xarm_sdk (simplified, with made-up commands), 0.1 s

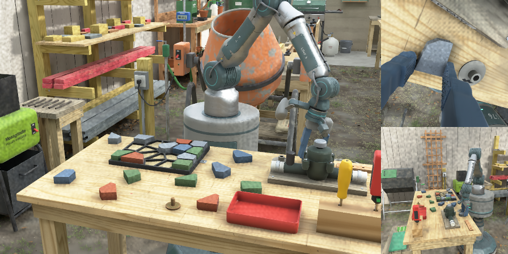R 410 305 33, 0 -22 -98, -3 -98 22, 46. Base. Camera 1851 46 625, -94 -9 -33, -10 100 -1
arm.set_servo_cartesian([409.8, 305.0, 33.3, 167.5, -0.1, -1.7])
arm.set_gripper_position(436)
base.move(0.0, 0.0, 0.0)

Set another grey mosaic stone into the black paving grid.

arm.set_servo_cartesian([409.6, 304.6, 37.9, 167.6, -0.1, -1.7])
arm.set_gripper_position(349)
base.move(-0.1, -0.2, 0.0)
